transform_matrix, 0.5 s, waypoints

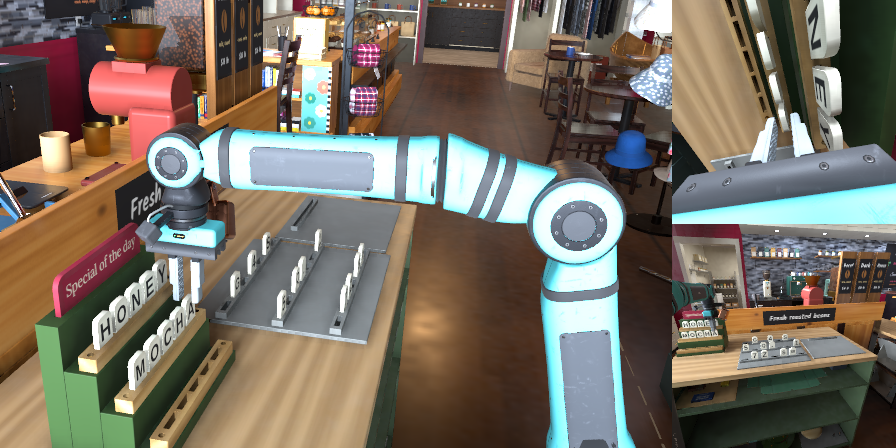R 671 291 145, 1 0 -100, 91 41 1, 20. Base. Camera -20 912 624, 52 -77 -36, -82 -57 5
matrix: -0.406 0.914 0.007 0.671 0.914 0.406 0.001 0.291 -0.002 0.007 -1.000 0.145; gripper: 0.020
base: 0.000 0.000 0.000

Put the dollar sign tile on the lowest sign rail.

matrix: -0.405 0.914 0.008 0.665 0.914 0.405 0.002 0.200 -0.002 0.008 -1.000 0.161
